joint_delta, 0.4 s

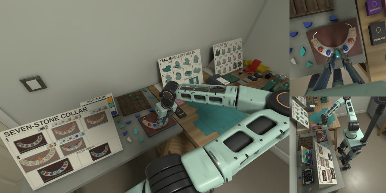R joints 101 72 82 133 -85 67 31, 339 -212 918, 11 -1 -99, -1 -100 1, 22. Torso joints 415. Base. Head -29 43. Camera -7 95 1557, 64 -35 -68, -48 -88 0

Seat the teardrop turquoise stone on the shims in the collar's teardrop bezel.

R497511494497489503497498 B500500500
